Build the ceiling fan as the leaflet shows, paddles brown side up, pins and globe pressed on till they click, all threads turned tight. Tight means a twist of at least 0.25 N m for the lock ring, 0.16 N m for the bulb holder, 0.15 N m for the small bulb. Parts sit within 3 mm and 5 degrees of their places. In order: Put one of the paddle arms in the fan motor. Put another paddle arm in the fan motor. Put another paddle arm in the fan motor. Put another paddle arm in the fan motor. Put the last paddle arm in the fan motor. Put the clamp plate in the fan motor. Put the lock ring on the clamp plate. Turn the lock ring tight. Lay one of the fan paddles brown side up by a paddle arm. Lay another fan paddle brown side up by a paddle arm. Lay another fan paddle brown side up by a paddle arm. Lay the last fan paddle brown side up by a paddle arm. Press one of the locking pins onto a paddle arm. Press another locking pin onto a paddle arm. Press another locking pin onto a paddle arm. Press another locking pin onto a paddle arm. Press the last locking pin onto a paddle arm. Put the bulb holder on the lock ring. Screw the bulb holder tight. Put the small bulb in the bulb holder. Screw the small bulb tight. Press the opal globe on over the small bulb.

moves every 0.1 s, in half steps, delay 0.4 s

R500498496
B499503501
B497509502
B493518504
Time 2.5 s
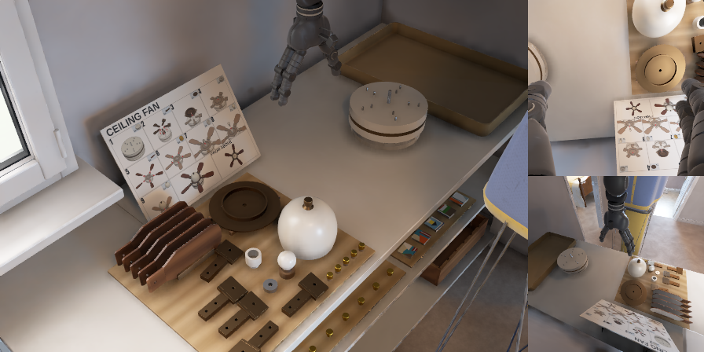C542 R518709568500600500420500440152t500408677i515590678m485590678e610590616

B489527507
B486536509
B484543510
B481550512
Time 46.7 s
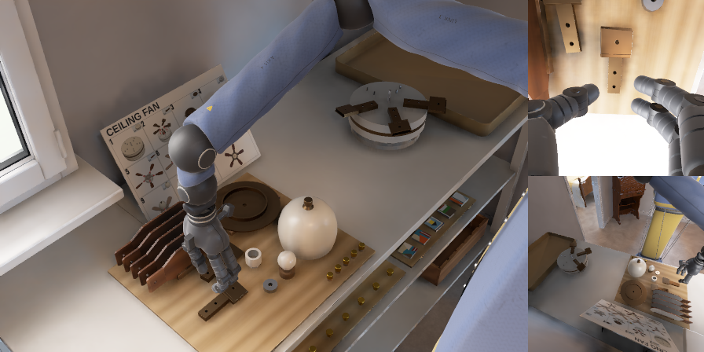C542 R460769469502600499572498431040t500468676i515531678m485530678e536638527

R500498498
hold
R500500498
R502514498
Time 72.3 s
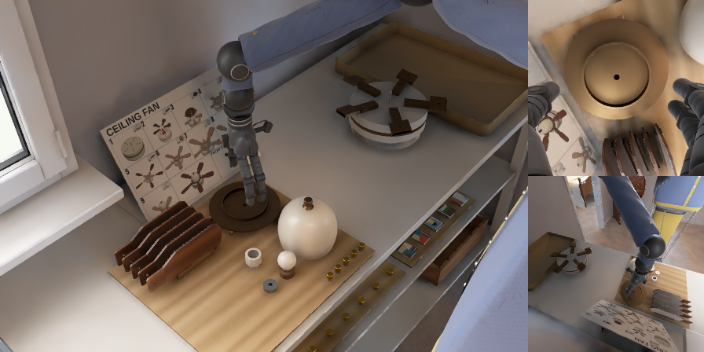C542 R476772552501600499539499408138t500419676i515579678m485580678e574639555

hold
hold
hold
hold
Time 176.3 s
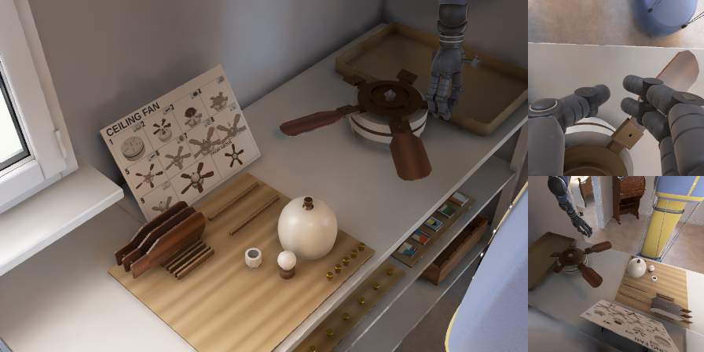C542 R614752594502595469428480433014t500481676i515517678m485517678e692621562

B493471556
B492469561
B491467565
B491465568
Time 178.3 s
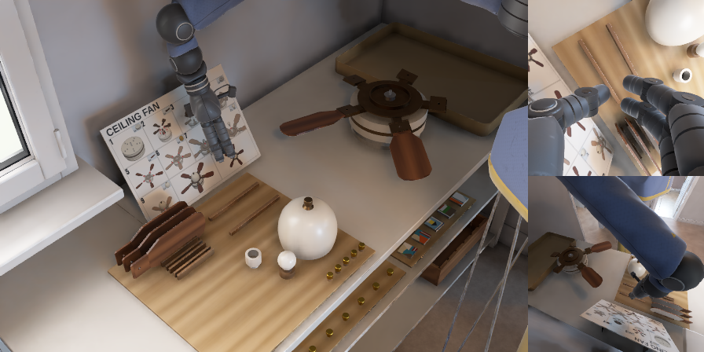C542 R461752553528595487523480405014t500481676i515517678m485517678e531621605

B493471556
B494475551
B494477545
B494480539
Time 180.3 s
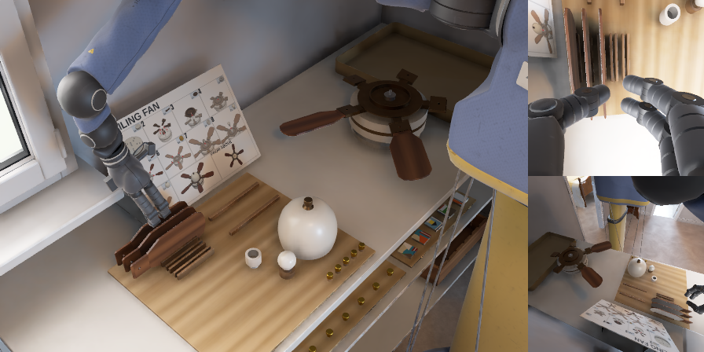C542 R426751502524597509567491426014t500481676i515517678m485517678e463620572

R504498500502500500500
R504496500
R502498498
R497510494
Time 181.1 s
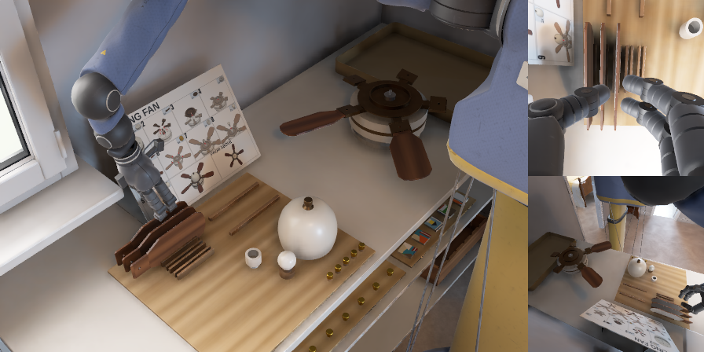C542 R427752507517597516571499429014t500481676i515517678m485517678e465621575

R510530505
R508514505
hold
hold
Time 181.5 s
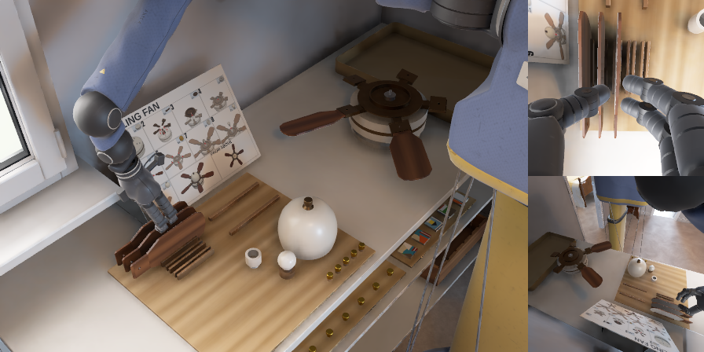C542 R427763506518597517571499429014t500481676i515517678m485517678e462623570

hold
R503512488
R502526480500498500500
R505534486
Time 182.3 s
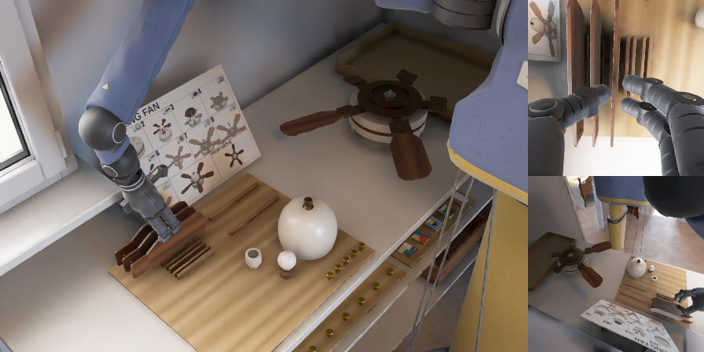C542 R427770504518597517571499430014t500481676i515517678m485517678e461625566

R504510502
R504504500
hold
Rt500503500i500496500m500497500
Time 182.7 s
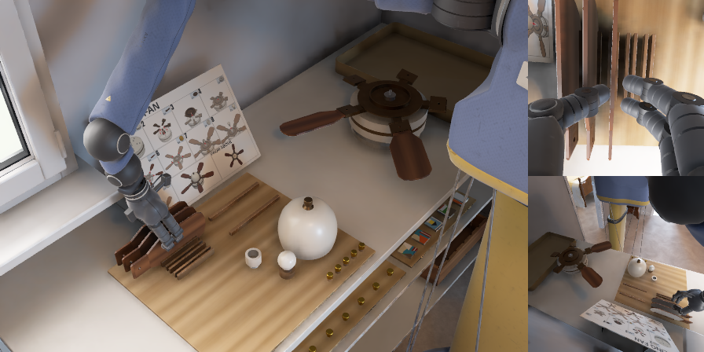C542 R428776505518597517571499430014t500481676i515517678m485517678e460627564

Ri500495500m500496500
Rt500504500m500496500
Rt500504500i500495500m500496500
Ri500495500m500496500
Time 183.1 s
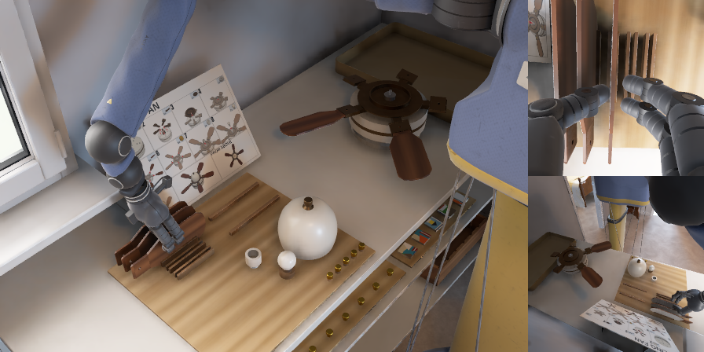C542 R429778505517597517571499430014t500481676i515517678m485517678e460628564

Rt500504500i500495500m500496500
Rt500499500i500500499m500495500
Rt500506497i500494497m500495498
Rt500522489i500482492m500484492
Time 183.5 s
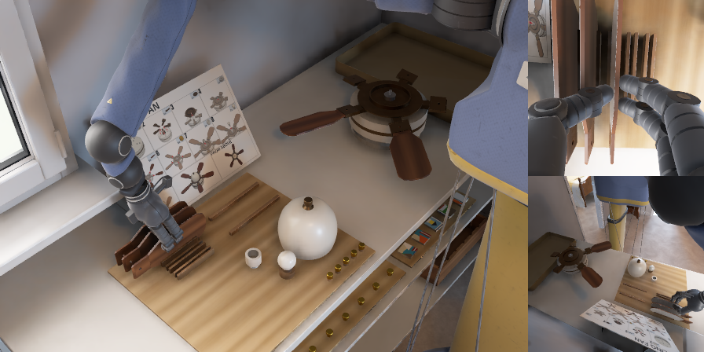C542 R429778505517597517571499430005t500485676i515513678m485513678e460628564

Rt500535478i500472485m500474485
Rt500538475i500470483m500472483
Rm500471484
hold
hold
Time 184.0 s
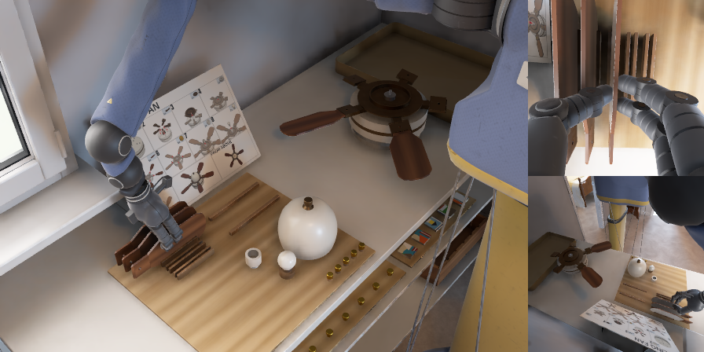C542 R429778505517597517571499430000t500487676i515509677m485509678e460628564

R502474500
R504448502e505482514
R508418505498500500500e513476533
R518396517498500498500e527476554
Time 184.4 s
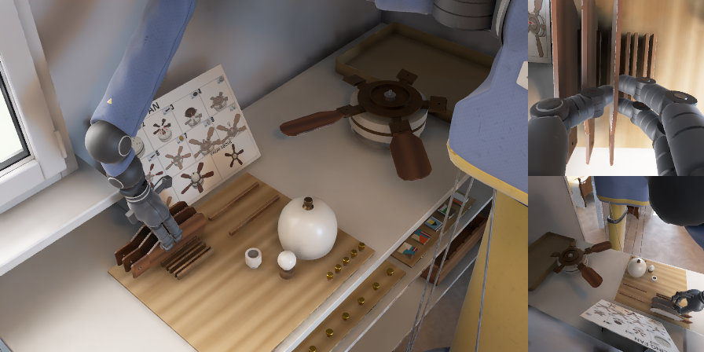C542 R429778505517597517571499430000t500488675i515509677m485509677e460628564

R538394539495498494500e541482577
R557406559493498491500
R575438580491498487500
R584468593488496483500
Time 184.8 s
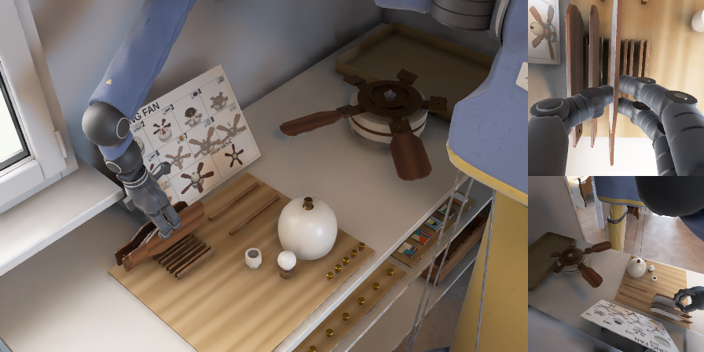C542 R429765506517597516571499430000t500488675i515509677m485509677e462624569

R587484597488496483500
R589490595488498483500e588524591
R579494581489498485500e579518575
R566494568491498487500e561500555
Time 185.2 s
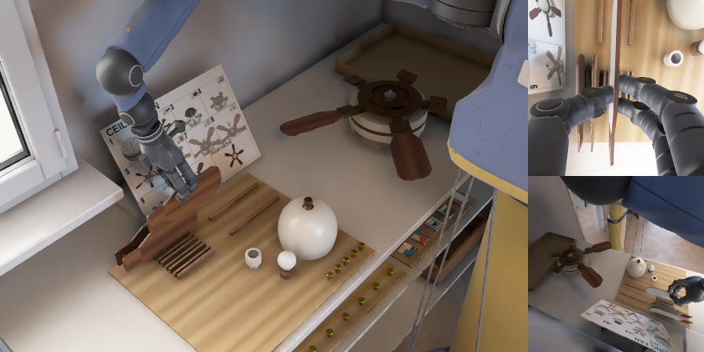C542 R442748520523597510572489432000t500488675i515509677m485509677e476622591

R562494567493498489500e554490545
R573494578491496487500e569488552
R584492591489496485500e579480555
R591492598489498485500
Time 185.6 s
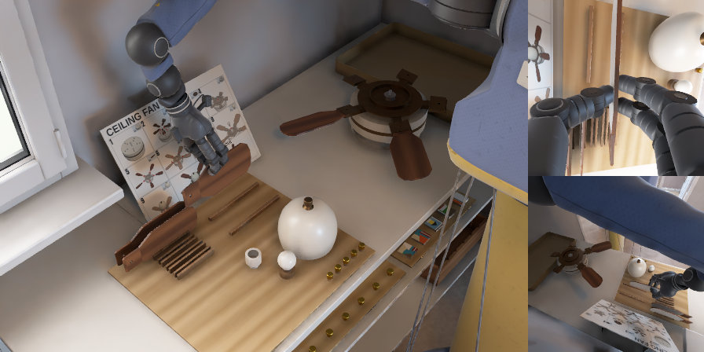C542 R460747539533594501572475435000t500488675i515509677m485509677e495627612

R589492597489498485500
R589494597488496483500
R587494595488496483500
R589494595488498483500
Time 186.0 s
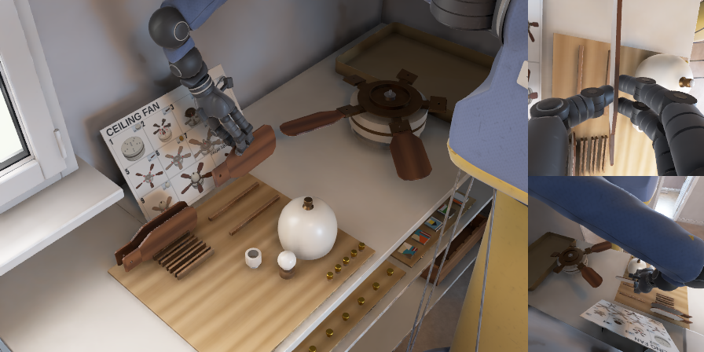C542 R476746557542590495570464439000t500488675i515509677m485509677e512624624

R586494593489498485500
R589494597489496485500
R589494597488496483500
R586494593488496483500
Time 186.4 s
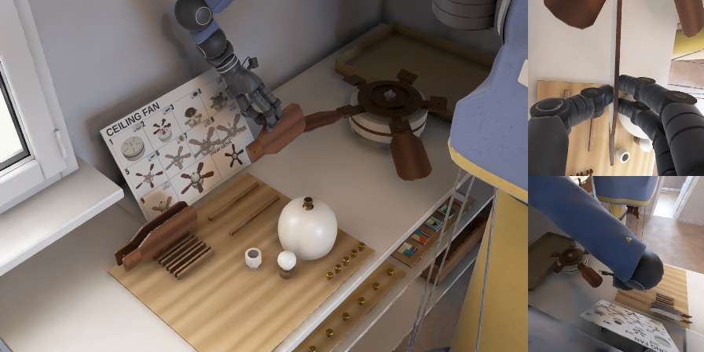C542 R493745576552585489567452444000t500488675i515509677m485509677e530618634

R586494593490496483500
R584492593491496485500
R587494595491496485500
R587494595490496483500e475492490
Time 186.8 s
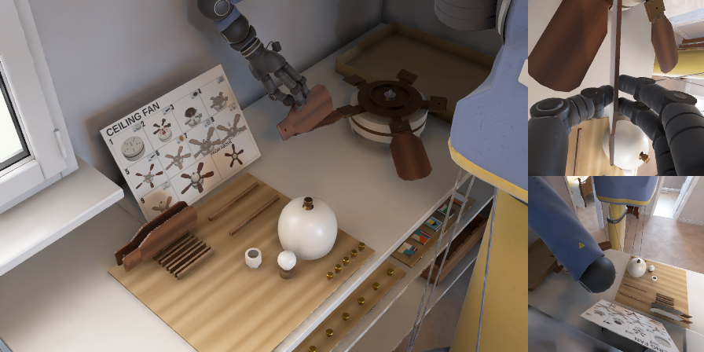C542 R515744600563576481561437451000t500488675i515509677m485509677e541609638

R586494593490496483500e469500489
R586494593491496485500e463502487
R584494591491496485500e455514486
R577494582491496485500e450522484
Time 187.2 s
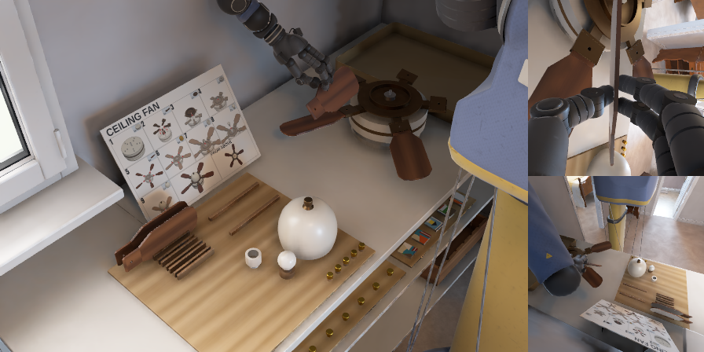C542 R534743621572566477554427459000t500488675i515509677m485509677e544601638

R569494574493496487500e434526478
R555494559495496488500e434526476
R535496537497496492500
R522496520500496496500
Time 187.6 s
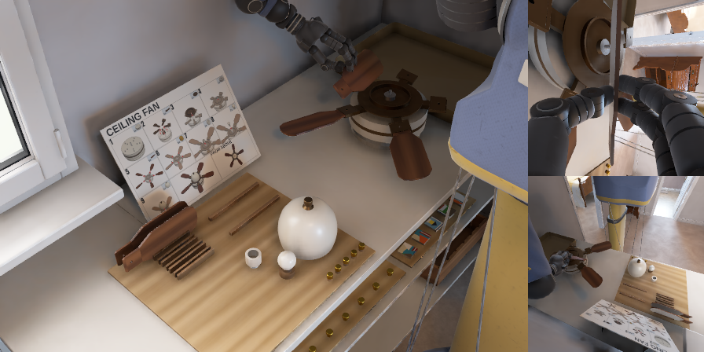C542 R553742642579555473546418466000t500488675i515509677m485509677e540600636

R517496515500498496500e460518483
R517498513e452518480
R517498515498498496500e452522478
R517496515e448522476
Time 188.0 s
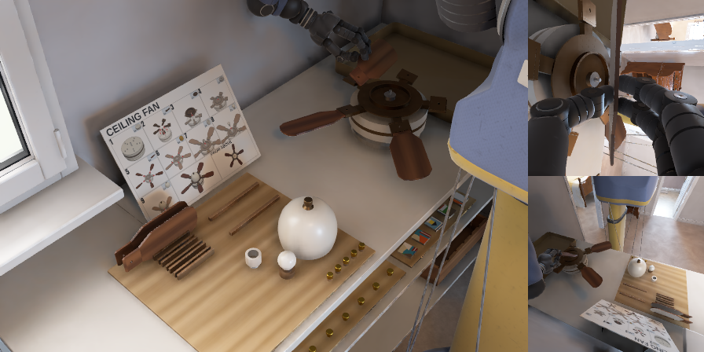C542 R564741654583548472540413471000t500488675i515509677m485509677e531604633

R515496515500498496500t500536477i500470484m500471483e437518467
R518494517e429520464
R517496515500498498500e424524460
R521496516498498496500e426532456
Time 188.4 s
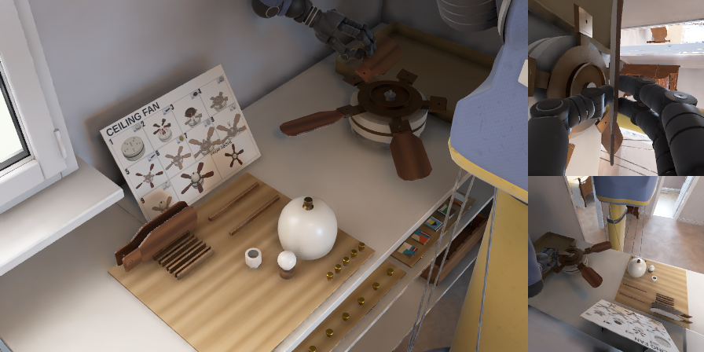C542 R568741658585545472538412473000t500488675i515509677m485509677e525605631

R524496520498500496500e428542458
R526494526498500496500e436546461
R528494526498498496500e449544464
R528496526498498496500e457550470
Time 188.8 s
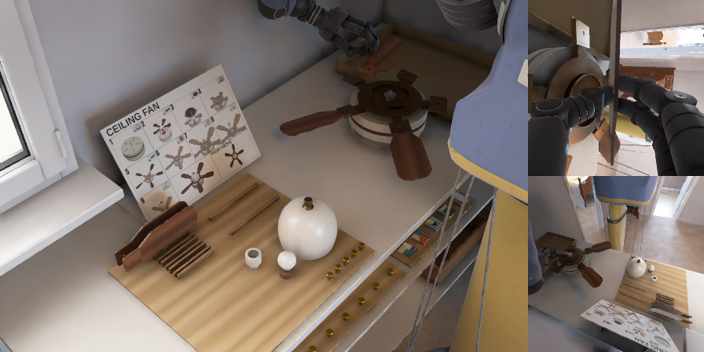C542 R571741662586542472536410474000t500488675i515509677m485509677e513606624

R528494526498498496500e462552475
R526494526498498496500e472552476
R531494529498498496500
R533496533497498494500
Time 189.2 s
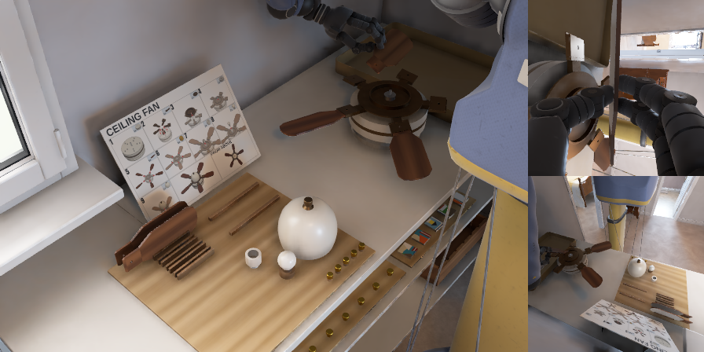C542 R577741668588538472532408476000t500488675i515509677m485509677e502612617

R538496539497498494500
R538494539497498494500
R537494537495498494500
R533496531495498494500
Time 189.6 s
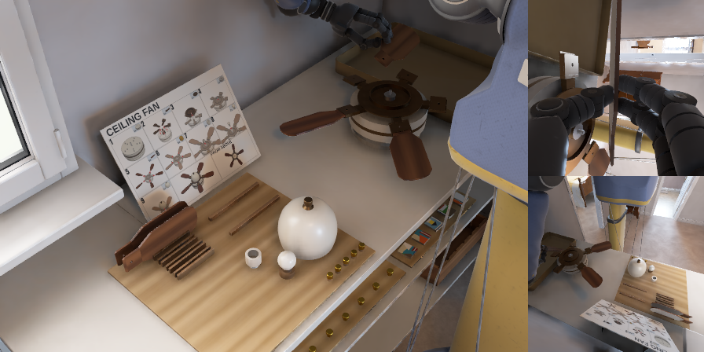C542 R583740675589534471529407479000t500488675i515509677m485509677e496621612

R531496527498498496500
R526498524500498496500
R526498524498498496500
R526498526498498496500
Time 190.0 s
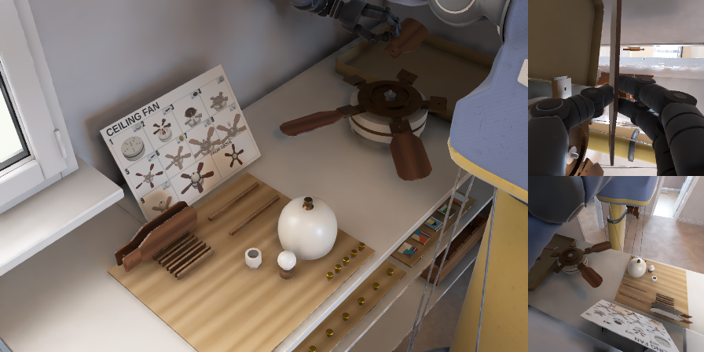C542 R590740683591529471525405482000t500488675i515509677m485509677e494635609

R528498526498498496500
R528504526497500494500
R529512528497500494500
R531518529497498494500
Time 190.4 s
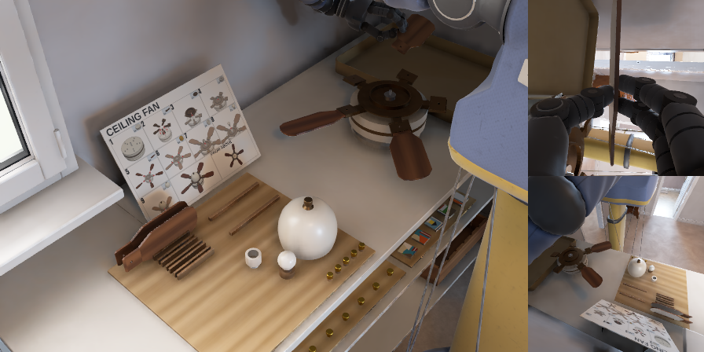C542 R597740691593524472521403485000t500488675i515509677m485509677e497645611

R531520529498498496500
R531522527498498496500
R531540531497498494500
R531568531495498494500
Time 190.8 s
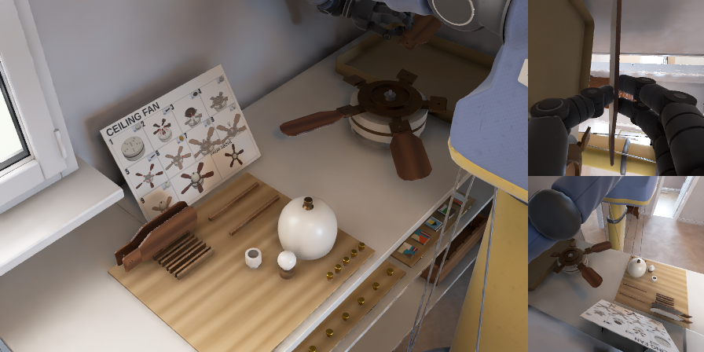C542 R604743698594519471516402487000t500488675i515509677m485509677e504654614

R528584524497498494500
R517588513
R506574501
R502552496
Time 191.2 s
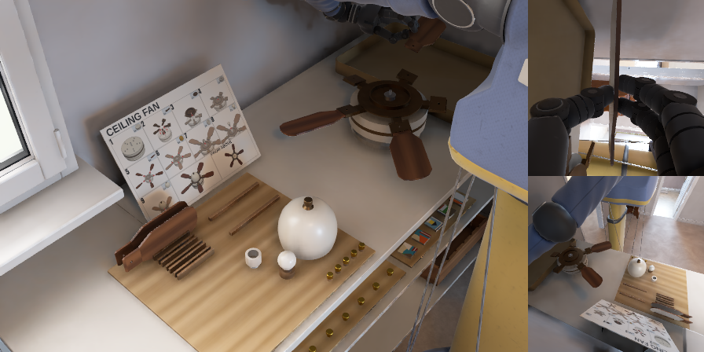C542 R610751705595515472513401490000t500488675i515509677m485509677e516664619

R497526494
R499506492
hold
hold
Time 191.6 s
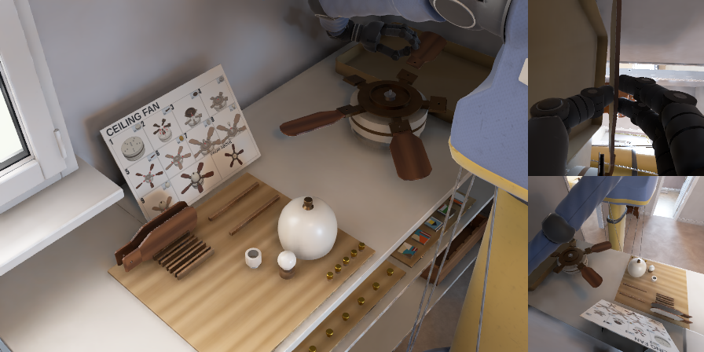C542 R613769709595513472510401491000t500488675i515509677m485509677e536680622

R497498492498500498500
R495498486
R492498483498500498500
R490496481498500496500
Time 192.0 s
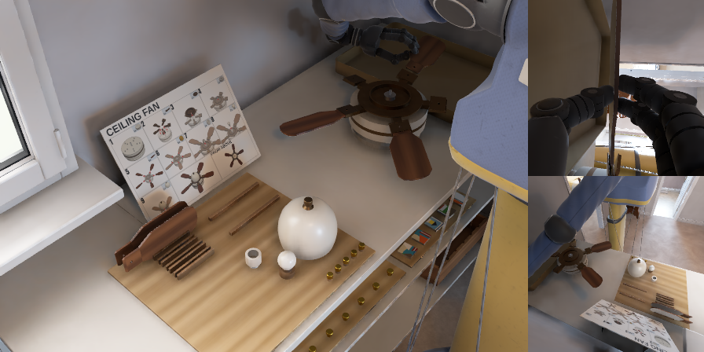C542 R613771708595513472511401491000t500488675i515509677m485509677e539683622

R490498479
R490496479
R488496477
R488496475
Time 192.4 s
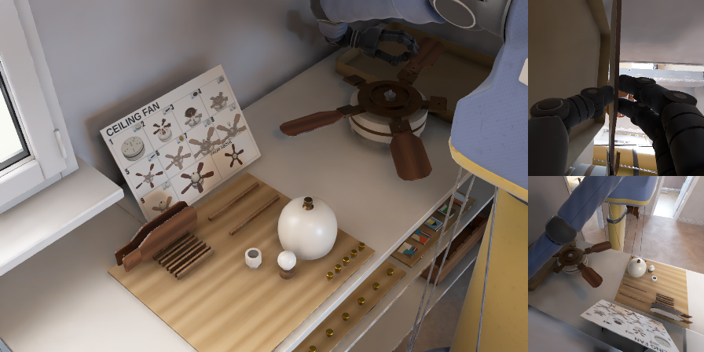C542 R612772706595511472509401493000t500488675i515509677m485509677e537683621

R483496469
R483494469
R485494471
R488494477
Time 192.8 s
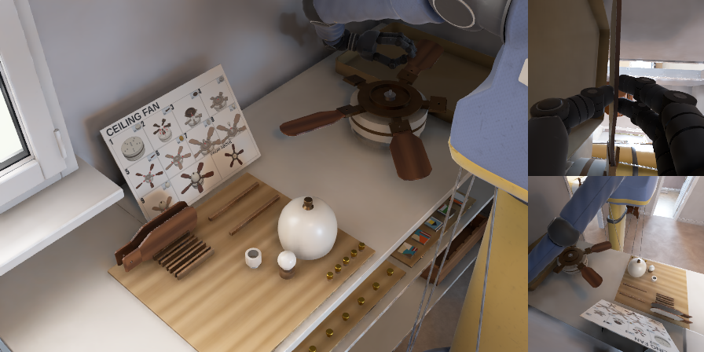C542 R610772702595510472508401493000t500488675i515509677m485509677e532683619

R490496483
R495496484
R497496488
hold
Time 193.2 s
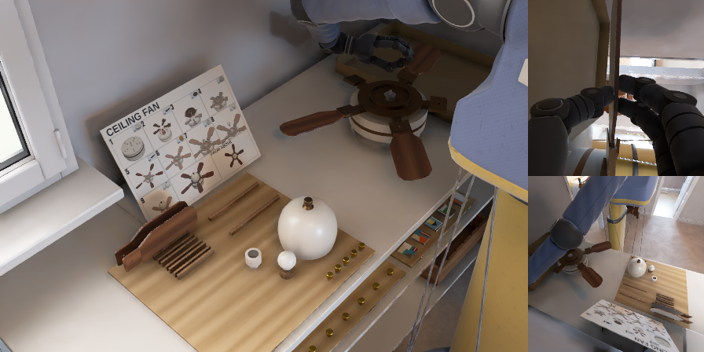C542 R607771697595510472508401493000t500488675i515509677m485509677e524681616

hold
hold
Rt500519490i500484493m500484492
Rt500501500i500499500m500499500
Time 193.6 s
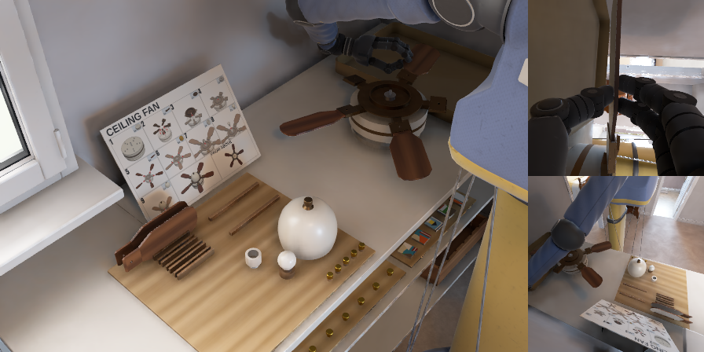C542 R606771695595510472508401493000t500488675i515509677m485509677e521680615

Rt500499500i500501500m500501500
Rt500498500i500503500m500503500
Rt500497499i500503499m500503499
R500496496i500503499m500503499
Rt500498499i500502500m500502500
Rt500499500
R490496501t500500501i500504501m500503501
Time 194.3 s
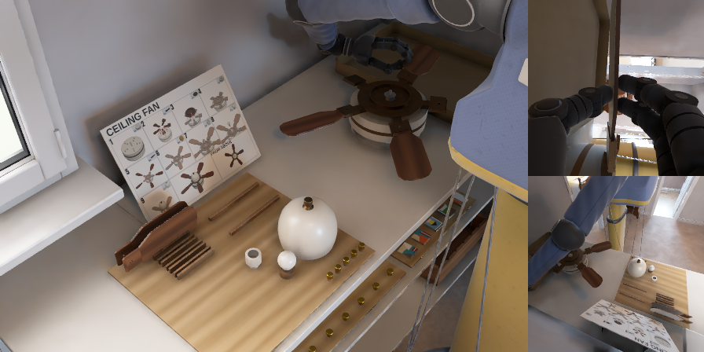C542 R605771695595510472508401493002t500486676i515510678m485511678e521680615

R470494505t500499502m500503501
R450480498502500500500t500499501m500503501
R436458480504502502500
R441450463506504501500t500499500i500501500m500502500
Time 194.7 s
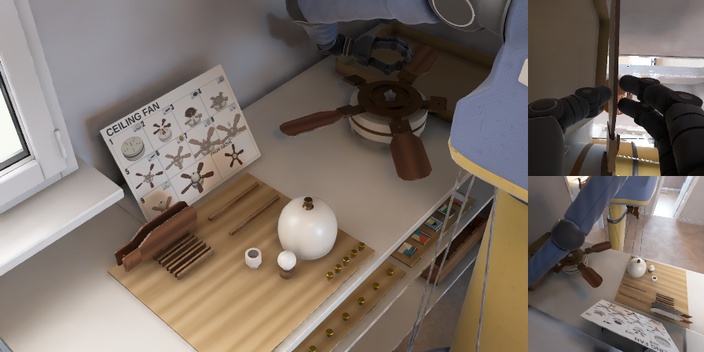C542 R605771695595510472508401493008t500483675i515513677m485513677e521680615

R464456455506504499500
R484464455504504500500m500501500
R490466457504504500500
R490470459506504499500
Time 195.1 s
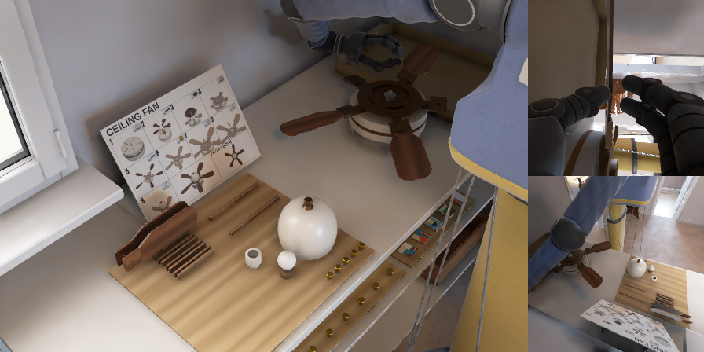C542 R596768694595511471509401492012t500482676i515517678m485516678e515676613

R489476465
R493482470502502500500
R496488476504502500500
R498488478
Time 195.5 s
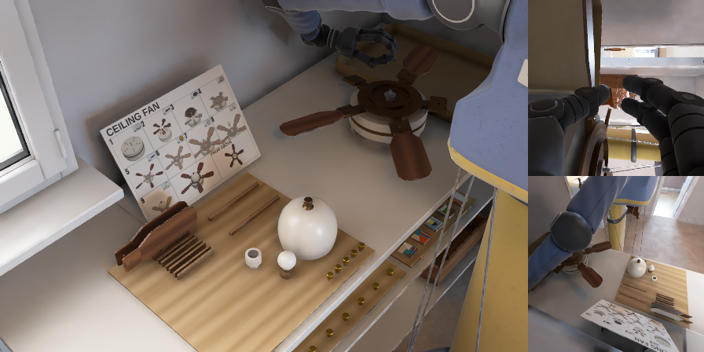C542 R590759685594513469509401487014t500481676i515517678m485517678e503666609

R498486474502500500500
R498482476504500500500
R496478478
R496488472502502500500
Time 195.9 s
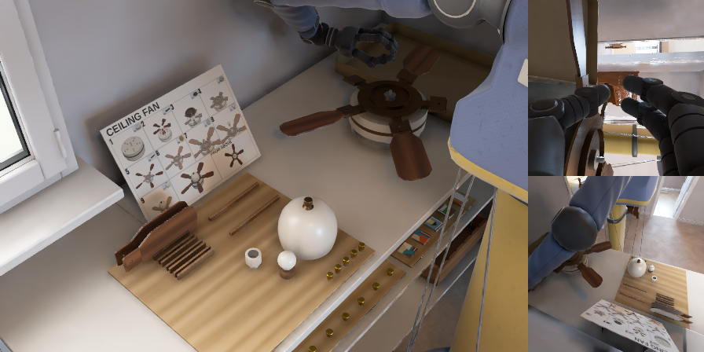C542 R589756679594514468509402484014t500481676i515517678m485517678e497661606

R496488474
R493486462504500500500
R489482439506500499500
R487476425506500499500
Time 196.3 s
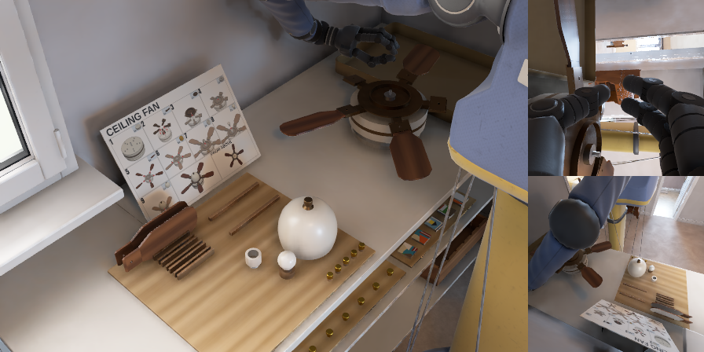C542 R588754675594515468509402482014t500481676i515517678m485518678e493656604

R486476413506500501500e501440514
R481478395506500501500e510424523
R474478386506498501500
R467482378504496504500
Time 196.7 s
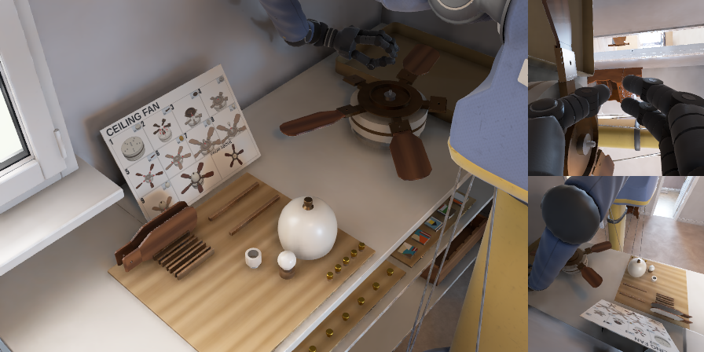C542 R587751666593516468510403479014t500481676i515517678m485518678e491647604

R463486379502494504500
R462488385502494504500
R458492387501496506500
R456494383501496506500
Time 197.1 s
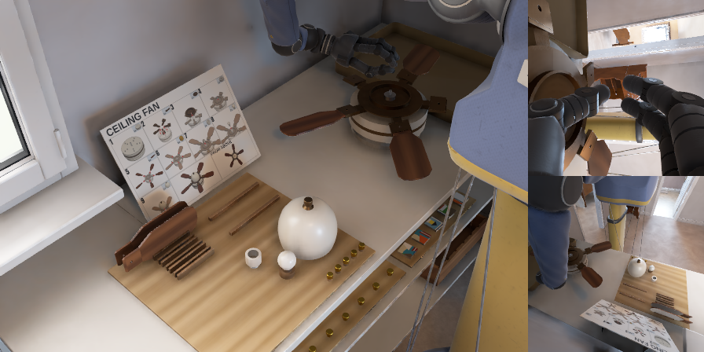C542 R583747648593520470512404474014t500481676i515517678m485518678e493626610

R454496384501494506500
R454496388501494508500
R454496392501494508500
R450496388501494508500
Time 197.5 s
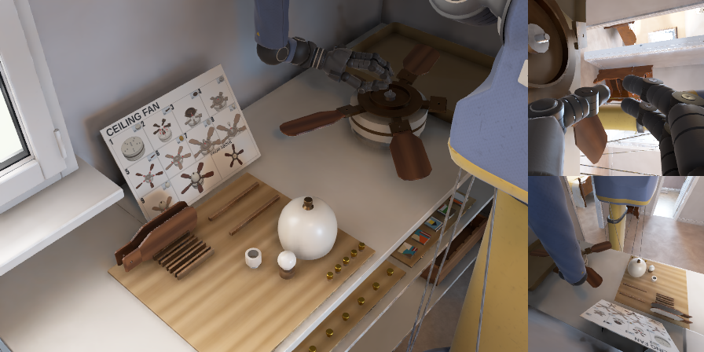C542 R574744620594525476518406473014t500481676i515517678m485518678e498610614

R446498384499494508500e498514502
R446500386499494510500e494526497
R448500390499492510500e488526495
R449498394499492510500
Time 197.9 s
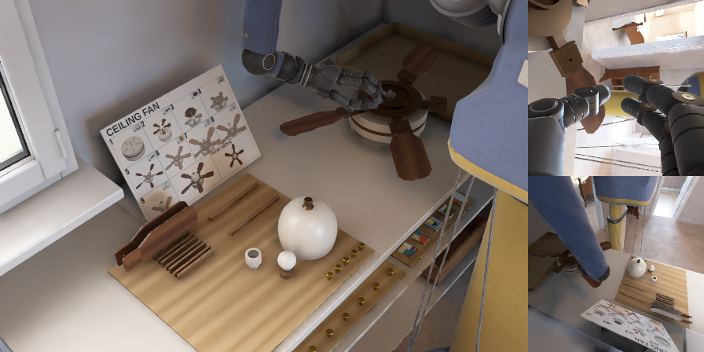C542 R563744595593531482526407473014t500481676i515517678m485518678e501605615

R446498392499494510500
R446500390499494512500
R444500388499494512500
R444500386499494512500
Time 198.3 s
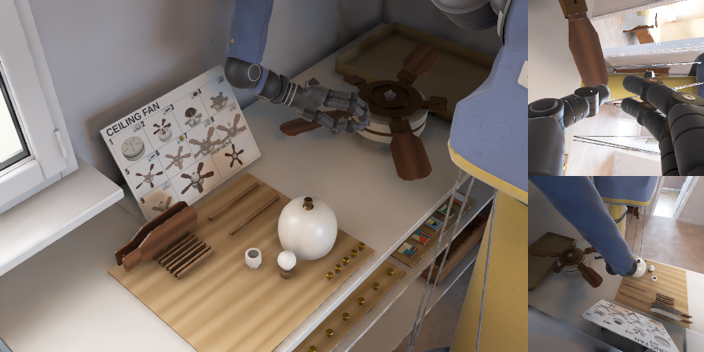C542 R551744571592538488534409475014t500481676i515517678m485518678e500608615

R447500394499494512500
R454500412499494512500
R463500425499496510500
R463500425499496510500
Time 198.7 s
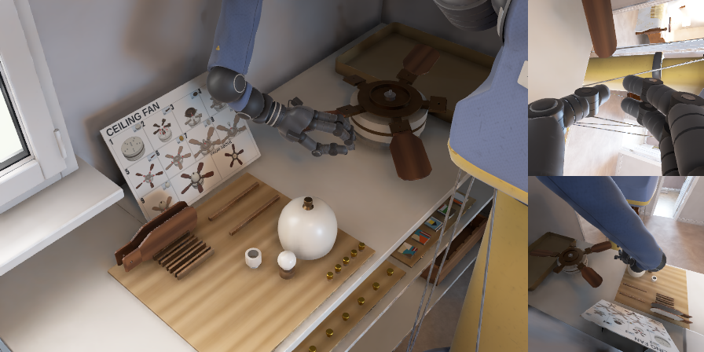C542 R538745547589546493544413478014t500481676i515517678m485518678e494616611

R454500408499494512500
R444500392499494514500e453546442
R442502389499494516500e448542432
R442502389497492516500
